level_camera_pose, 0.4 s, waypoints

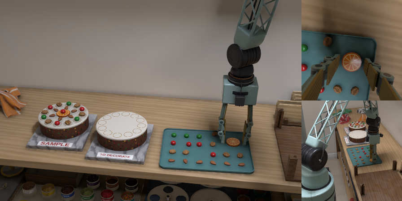R 313 852 1262, 0 100 0, 99 0 -13, 66. Camera 883, 0 48 88, 100 0 0
R578713565500600500599500487066

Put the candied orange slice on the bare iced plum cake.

R578713565500600500599500487048
